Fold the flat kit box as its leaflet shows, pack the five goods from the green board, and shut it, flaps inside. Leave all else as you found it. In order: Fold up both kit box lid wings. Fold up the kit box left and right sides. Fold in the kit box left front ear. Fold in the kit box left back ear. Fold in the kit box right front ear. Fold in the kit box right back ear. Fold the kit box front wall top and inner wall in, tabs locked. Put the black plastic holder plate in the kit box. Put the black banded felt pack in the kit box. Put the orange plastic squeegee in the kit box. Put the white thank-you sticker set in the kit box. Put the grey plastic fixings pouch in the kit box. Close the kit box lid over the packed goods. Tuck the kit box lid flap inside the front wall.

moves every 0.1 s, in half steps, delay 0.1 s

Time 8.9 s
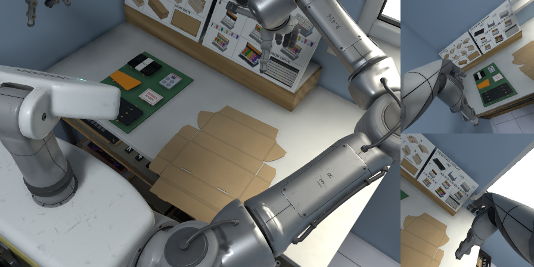C551 R548658449500600500555500584104t509490633i525612635m507613635r489613631e581621355 L401653484500600500446500416075t509510633i517388635m506449596r488452601e326656428

Lm501502492
Lm501501494r501500494
Lr500500498
Rm500499500 Lm500500498
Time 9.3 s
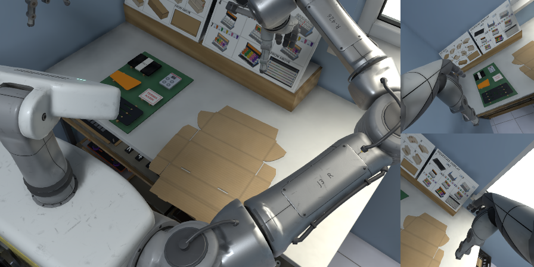C551 R548658449500600500555500584104t509490633i525612635m507613635r489613631e581621355 L401653484500600500446500416074t509510633i516388634m507453581r490457572e326656428

Ri498500500m499487501r500493501
Ri495500500m498454486r499465497
Ri493500499m499443464r500436470
Ri494500499m501456452r500443450
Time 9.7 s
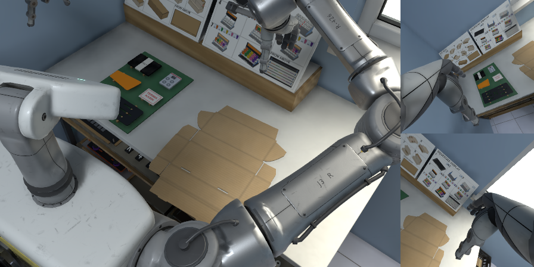C551 R548658449500600500555500584088t509490633i521612635m505577628r487586630e581621355 L401653484500600500446500416074t509510633i516388634m507453580r489457572e326656428

Rm501481465r503473448
Rm501495485r501495471
Rm501499493
Rm501500495r500500497
